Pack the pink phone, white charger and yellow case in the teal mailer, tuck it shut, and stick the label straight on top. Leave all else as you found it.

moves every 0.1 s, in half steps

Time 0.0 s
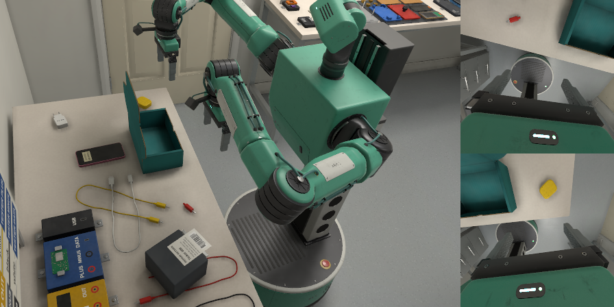C545 R470701547500600500459500591110e503660633 L514700467499600500458499591110e550660383

R502498499 L502498499
B504497499
R504498499 B515491495
L500500500 B528483491
B539476487
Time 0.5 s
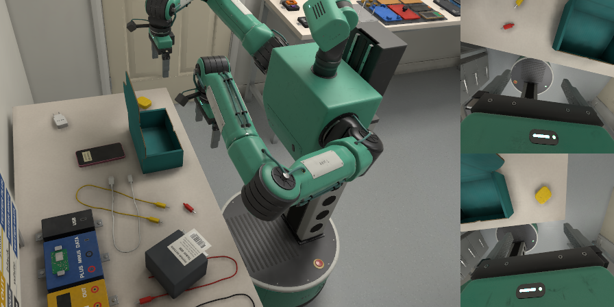C545 R461700550499600500460500592110e498660635 L505700469499600500460499592110e541660385

B544472486
B545471486
B539475488
B528482490
B515491494
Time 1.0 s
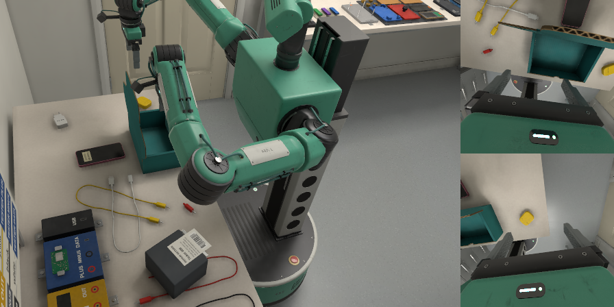C545 R439701560500600499464501593110e479661645 L479700478500600500464500593110e510660392

hold
hold
hold
hold
hold
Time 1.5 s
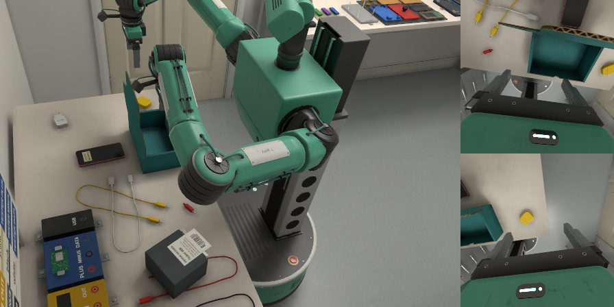C545 R439701561500600499465500594110e478660645 L478700478499600500464500593110e508660392

hold
hold
L502492499500500500485
R502498499 L486466502
L470438504
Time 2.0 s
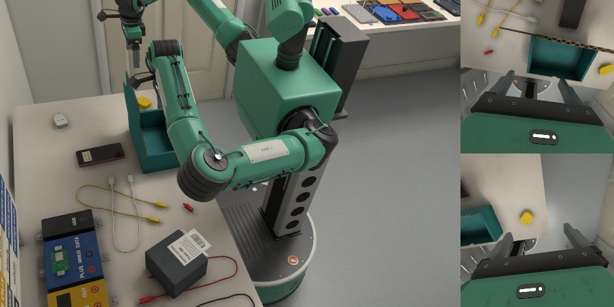C545 R439701561500600500465500594110e478660645 L476695478500600500464500593095e508659393

L460418505e505436528
L455412504500498500500e509428533
L447414504500496500500e507432540
L436428501500496500500e503442543
L422456495501496502500e489470542
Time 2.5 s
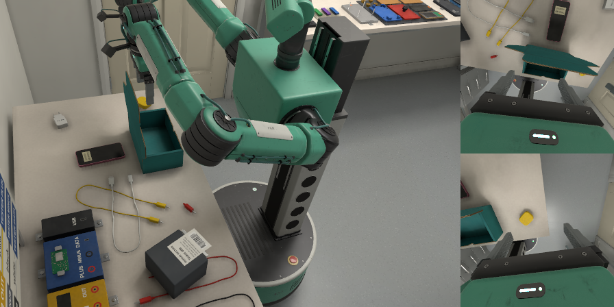C545 R439701561500600499465500594110e478660645 L461674479500600500462500592095e509642403

L412488489e474502540
L408522484500498500500e466522534
L413544485
L419558485
L426568487
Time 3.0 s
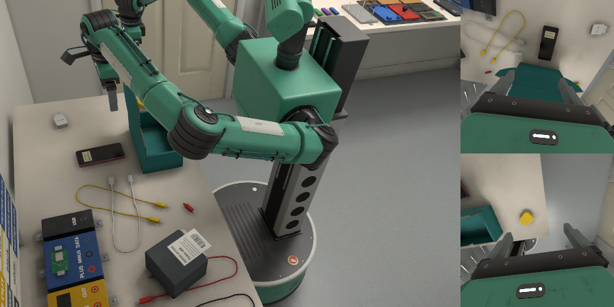C545 R439701561500600499465500594110e478660645 L436683476501600500461500592095e501647411

L433578491
L443586495e471548522
L454594500e474548520
L469596507e477550515
L483600513e480554510
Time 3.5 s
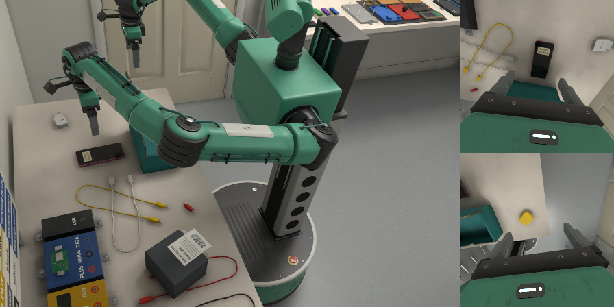C545 R439701561500600499465500594110e478660645 L423707476501600500461500592095e494659417

L490600517
L495594518
L497580513
L502546508
L502512501501500502500
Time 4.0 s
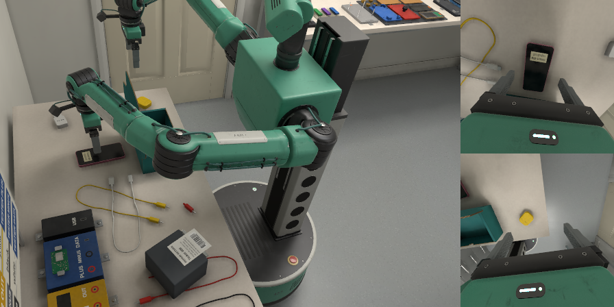C545 R439701561500600499465500594110e478660645 L421727480500600500461500592095e490671418

hold
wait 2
L502498499
L504496499
hold
hold
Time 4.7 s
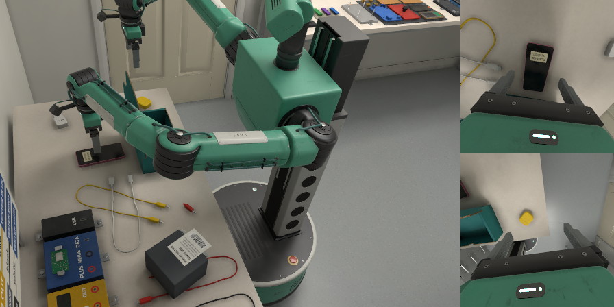C545 R439701561500600499465500594110e478660645 L421727479500600500461500592095e491671418

hold
L502526499500498500500
L501554498
L501564498
L501558498
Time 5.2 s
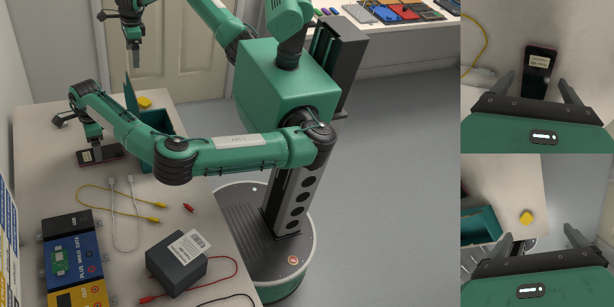C545 R439701561500600499465500594110e478660645 L421738479500600500460500592095e490677418

L504544499
L504532501
L502516499
hold
hold
hold
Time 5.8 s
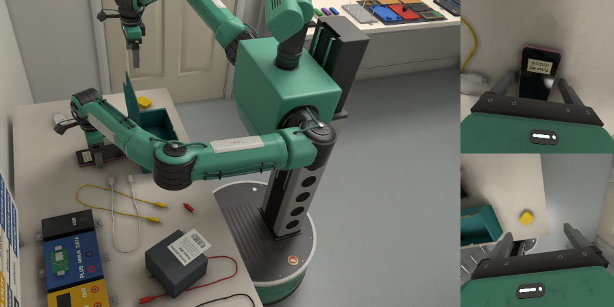C545 R439701561500600499465500594110e478660645 L421744479500600500460500592095e490681417

R504498499500500500460 L504498499500500500465
R504498499500500500460
R502498499500500500460
hold
hold
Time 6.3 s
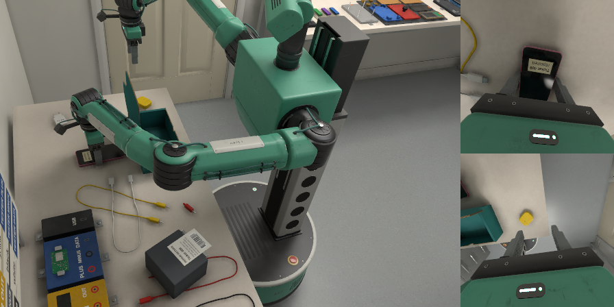C545 R439701561500600499465501594060e478660645 L421744479500600500460500592070e490681417

hold
R492502488500508500500 L501486498
R472512473500522500500 L501462498
R456520460500532500500 L501436498500504500500
R451520457501534502500 L501414496500512500500
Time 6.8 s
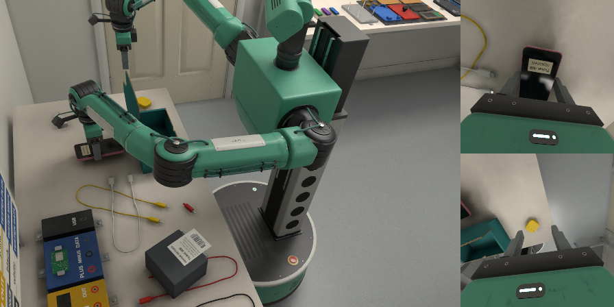C545 R432704555500600499481501598060e473658640 L421735479500600500462500593070e490678417

R451520457501534502500e462476450 L500400494500522500500e504450507
R451520457500534500500e463476448 L502392493500530500500e506446507
R451520457500536500500 L502390491500536500500e507448511
R451520457501536502500 L502392491500536500500e504452515
R451520457501534502500 L502392491500536500500e505454517
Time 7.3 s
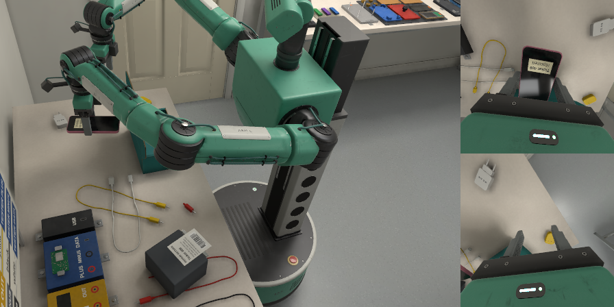C545 R417711543500600500515500599060e464652627 L421706477500600500491500600070e492664419

R453520459500534500500 L504392493500536500500e507454519
R451520457500534500500 L509390495500538500500e510454520
R451520457501534502500 L518392499500536500500e510454520
R451522457501534502500 L535398505502536499500e513456511
R453520459501534502500 L551408511500536500500e523446502
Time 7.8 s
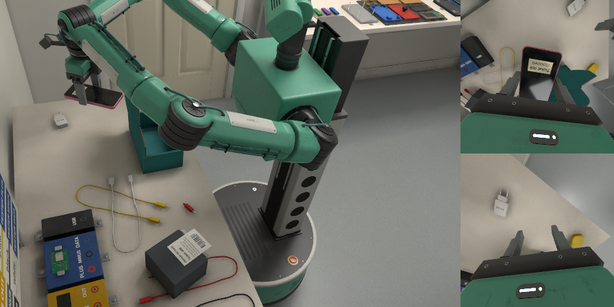C545 R403717532501600500546499589060e455651611 L426678477500600500526500596070e495651422

R453520457501534502500 L567422519500536500500e529440494
R453520457501536502500 L583440529500536500500e538438487
R451522457501536502500 L592462535500536500500e534454480
R451522457499534502500 L599478537501536498500e525476477
R451520457498534501500 L600496539501538498500e515494477
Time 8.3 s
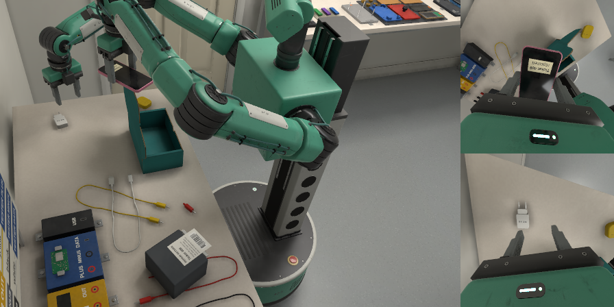C545 R390723520500600500572500569060e447653595 L449667486500600500558500582070e504636417

R452520459500534500500 L598510541502538499500e509502479
R462516469501526502500 L592530541500536500500e502512483
R485506483501512502500 L585550537499536498500e492524486
L567572533501536498500e482538488
L542590526501536498500e476550488
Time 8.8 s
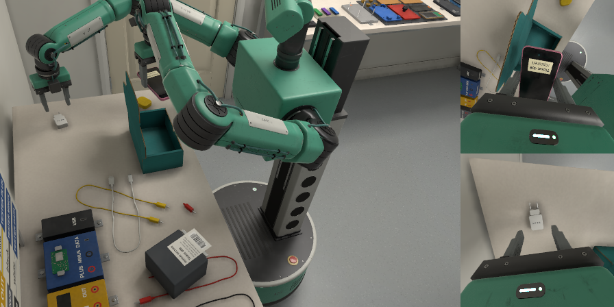C545 R383726515501600500582499557060e444656584 L470680496500600500582500557070e504640413

L521602515502536499500e473560491
L504604507502536499500e473566491
L497604503500528500500e476562494
L495604504500514500500
L495598504
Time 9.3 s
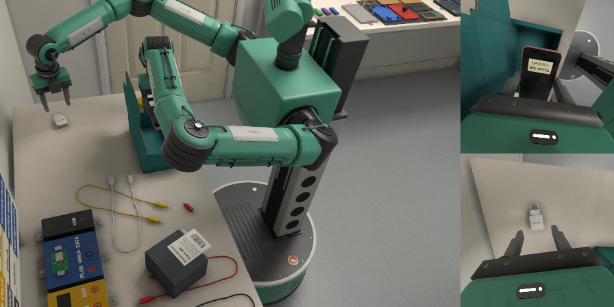C545 R383726515500600500582500557060e444656584 L469709498500600500593499536070e498656411

L494590502
L496566501
L500528500
hold
L504496499
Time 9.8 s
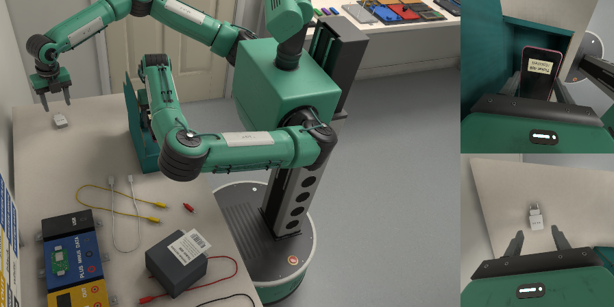C545 R383726515500600500582500557060e444656584 L468721499500600500593500536070e495664411

hold
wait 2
R504496499
R504494499
hold
hold
